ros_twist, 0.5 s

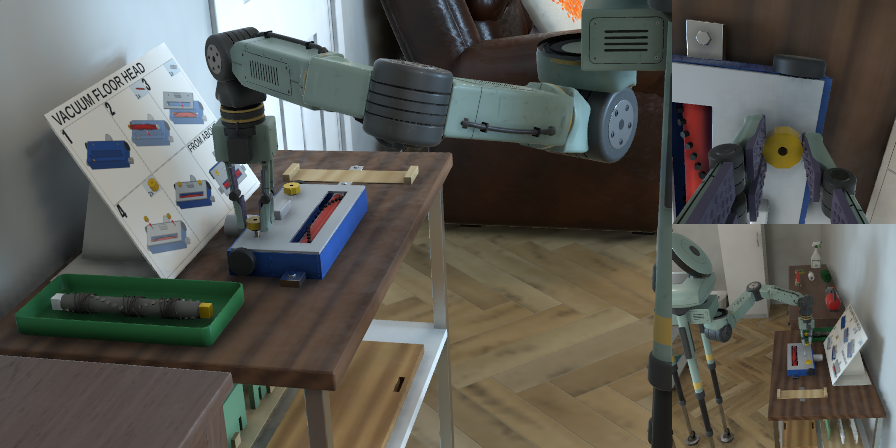R 704 78 79, 0 0 -100, 99 11 0, 25. Base. Camera 123 1524 696, 28 -88 -38, -96 -27 -8

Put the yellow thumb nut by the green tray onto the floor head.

twist: {linear: {x: 0.000, y: 0.000, z: -0.019}, angular: {x: 0.00, y: 0.00, z: 0.00}}
gripper: {position: 0.000}
cmd_vel: {linear: {x: 0.000, y: 0.000}, angular: {z: 0.000}}
